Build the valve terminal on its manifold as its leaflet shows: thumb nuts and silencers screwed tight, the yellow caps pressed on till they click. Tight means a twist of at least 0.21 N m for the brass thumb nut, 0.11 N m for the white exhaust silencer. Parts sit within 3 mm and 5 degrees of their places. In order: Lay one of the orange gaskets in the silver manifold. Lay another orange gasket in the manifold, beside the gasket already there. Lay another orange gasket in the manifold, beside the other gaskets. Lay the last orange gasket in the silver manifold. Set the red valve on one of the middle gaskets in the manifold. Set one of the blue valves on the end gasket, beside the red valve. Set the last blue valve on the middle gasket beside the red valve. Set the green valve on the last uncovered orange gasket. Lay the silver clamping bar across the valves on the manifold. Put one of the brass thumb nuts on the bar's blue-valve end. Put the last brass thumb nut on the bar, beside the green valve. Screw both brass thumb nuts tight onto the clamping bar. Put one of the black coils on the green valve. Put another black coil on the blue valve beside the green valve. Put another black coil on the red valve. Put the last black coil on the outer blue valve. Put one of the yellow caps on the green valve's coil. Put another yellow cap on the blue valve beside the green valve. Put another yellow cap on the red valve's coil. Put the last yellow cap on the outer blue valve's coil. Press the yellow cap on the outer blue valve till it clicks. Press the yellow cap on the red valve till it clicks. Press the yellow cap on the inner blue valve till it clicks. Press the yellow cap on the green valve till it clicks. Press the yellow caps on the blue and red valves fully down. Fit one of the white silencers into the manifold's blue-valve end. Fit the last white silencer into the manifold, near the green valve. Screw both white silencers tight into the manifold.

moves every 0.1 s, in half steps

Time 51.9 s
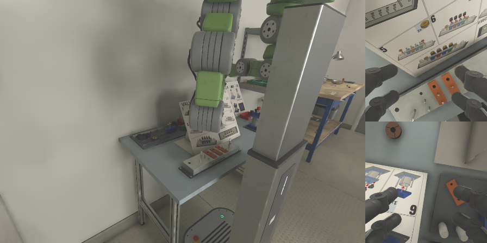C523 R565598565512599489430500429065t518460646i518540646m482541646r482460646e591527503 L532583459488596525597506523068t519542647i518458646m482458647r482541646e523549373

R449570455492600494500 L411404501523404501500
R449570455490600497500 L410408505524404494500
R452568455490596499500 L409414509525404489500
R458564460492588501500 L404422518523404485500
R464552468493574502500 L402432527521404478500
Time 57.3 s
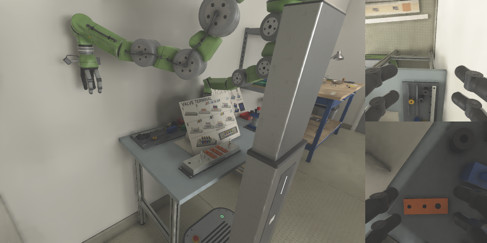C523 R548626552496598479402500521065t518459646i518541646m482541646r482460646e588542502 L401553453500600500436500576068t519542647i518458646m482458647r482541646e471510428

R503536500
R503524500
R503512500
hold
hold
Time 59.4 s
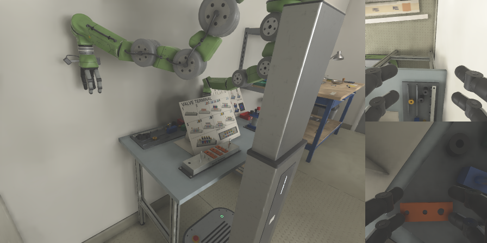C523 R546621550496598480402500521052t518466647i518534646m482536647r482464647e589540499 L401553453500600500436500576068t519542647i518458646m482458647r482541646e471510428

R472384461509500508500
R469378459517500514500
R471378457521498518500m500496500r500504500e533492436
R472380456525496521500e533506442 Le497500503
R473382448524486518500
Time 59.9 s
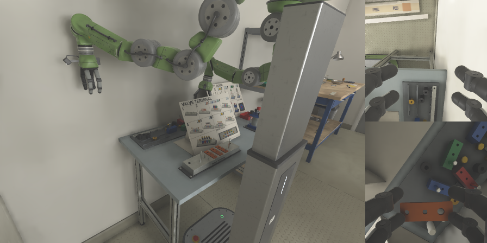C523 R537589539482598498403483518052t518466647i518534646m482536647r482464647e597537482 L401553453500600500436500576068t519542647i518458646m482458647r482541646e471510428

R475386440525470511500
R479400425528446500500r500505499
R487418413532426490500m500495499
R494440411533416483500
R501464415531412476500
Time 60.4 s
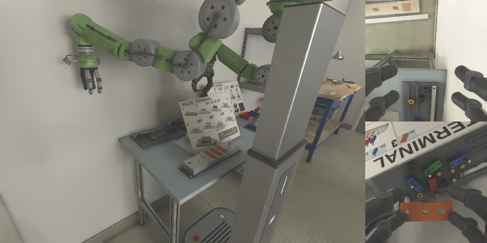C523 R532564519480597515409487461052t518466647i518534646m482536647r482464647e605532471 L401553453500600500436500576068t519542647i518458646m482458647r482541646e471510428

R507484420530410470500r500505499
R509496424530410468500m500494499
R510506425531410466500r500506499
R511512428533412467500
R511516431528412466500
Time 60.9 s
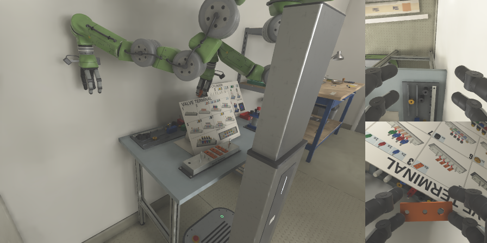C523 R534563499489594532472528408052t518466647i518534646m482536647r482464647e613532470 L401553453500600500436500576068t519542647i518458646m482458647r482541646e471510428

R511522434524412462500m500494498r500506498
R509528437521412463500r500507498
R508530441518412463500m500493498
R508534444514412462500
R508538444509410461500m500492499
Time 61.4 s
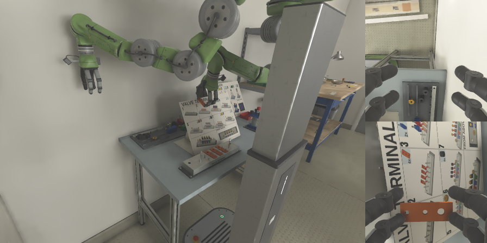C523 R536571482490590542560540430052t518466647i518534646m482536646r482464646e616531472 L401553453500600500436500576068t519542647i518458646m482458647r482541646e471510428

R507540445505408463500
R505542447504406464500r500508499
R507546448499406467500m500491499
R506550450491406467500
R503550453486404467500
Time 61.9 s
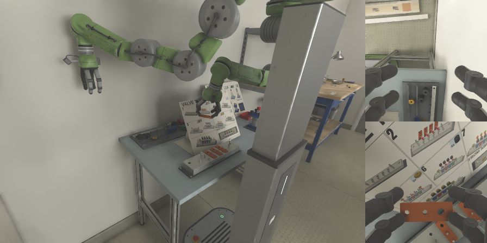C523 R537583467487593533599511509052t518466647i518534646m482536646r482464646e616532474 L401553453500600500436500576068t519542647i518458646m482458647r482541646e471510428

R503552453482402472500m500491499r500509499
R503552453483402480500
R503552453489402488500
R503552453494402495500m500490499r500510499
R501550452496402499500
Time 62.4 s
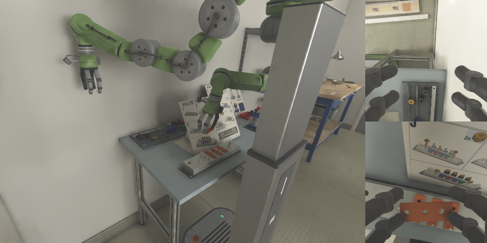C523 R537598453485598511552498586053t518466647i518534646m482536647r482464647e618534475 L401553453500600500436500576068t519542647i518458646m482458647r482541646e471510428

R500550450494402500500
R498548449497402500500
R496546449497402500500
R490544450497404500500m500489499r500511499
R486544454496420502500
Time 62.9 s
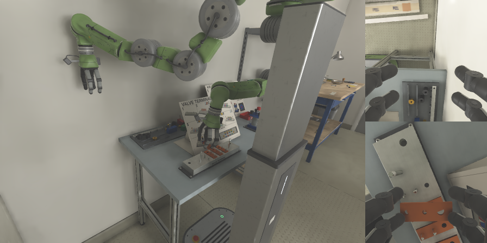C523 R535612439485599494461499592053t518466647i518534646m482535647r482464647e614538474 L401553453500600500436500576068t519542647i518458646m482458647r482541646e471510428

R486542464496438502500m500489498
R491524479499466502500r500511498
R498506493499490502500
Rr500512498
Rr500512497
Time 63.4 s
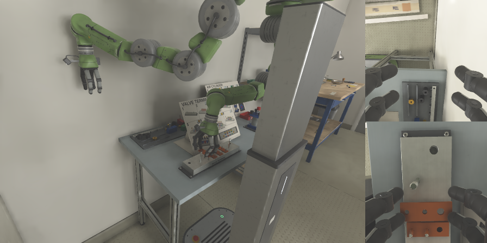C523 R533618433487599489436500577053t518466647i518534646m482535647r482464647e610541472 L401553453500600500436500576068t519542647i518458646m482458647r482541646e471510428

Rm500488497
hold
Rr500512497
R503504500
R506512500r500513497
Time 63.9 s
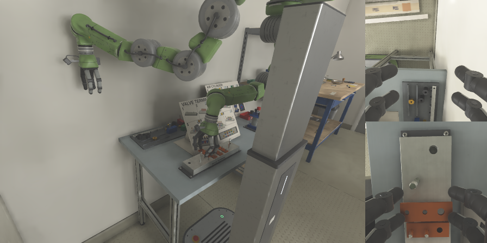C523 R533619434487598489436500577053t518466647i518534646m482536647r482464647e610541472 L401553453500600500436500576068t519542647i518458646m482458647r482541646e471510428

R506514500m500487497
R504510498
R503508500r500513497
R503508500r500514497
R503508500
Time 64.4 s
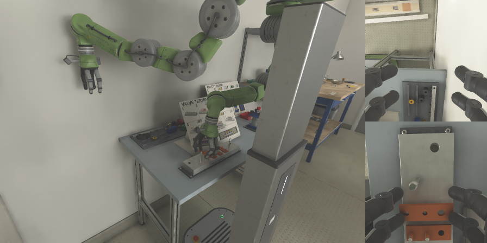C523 R533621434487598489436500577053t518466647i518534646m482536646r482464646e610542472 L401553453500600500436500576068t519542647i518458646m482458647r482541646e471510428

Rm500486498r500514498
Rm500485498
Rr500514498
hold
R503502500m500484498r500515499
R503490500
R503486500
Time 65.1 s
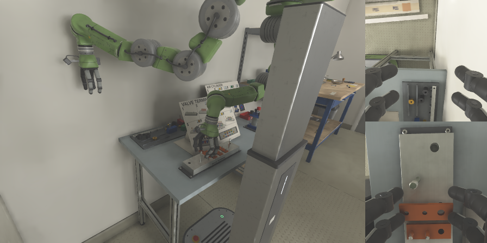C523 R533619434487598489436500577053t518466647i518534646m482535647r482464647e610542472 L401553453500600500436500576068t519542647i518458646m482458647r482541646e471510428

R501490498m500484497r500516497
hold
hold
Rm500484497
Rr500517496
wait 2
Rm500483497
R503500500503500497500r500517496
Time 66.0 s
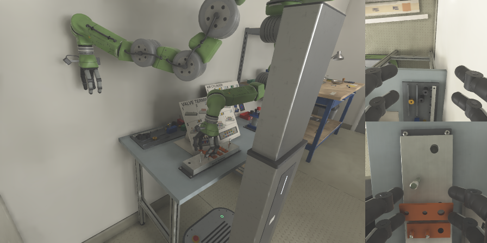C523 R533619433487598489436500577053t518466647i518534646m482536647r482465647e611541472 L401553453500600500436500576068t519542647i518458646m482458647r482541646e471510428

R498508496514500483500r500517495
R492514494523500472500m500482496
R492510494518500479500r500517495
R498506496
R503508500
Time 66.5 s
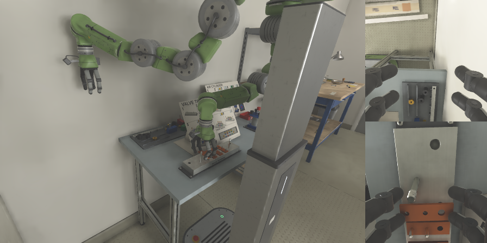C523 R532621433502600502436500577053t518466647i518534646m482536647r482465646e598541466 L400553453500600500436500576068t519542647i518458646m482458647r482541646e471510428

R506510500m500481496r500518496
Rm500481496
Rr500518497
R503510500m500480495
Rm500479495
